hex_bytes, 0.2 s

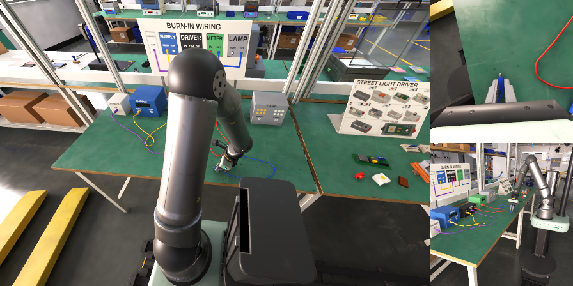R 16 643 424, -39 91 11, 28 0 96, 12. Base. Head -84 48. Camera 660, 0 74 67, 100 0 0

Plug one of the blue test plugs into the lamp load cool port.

7F88687387E180484FFED800800800800800
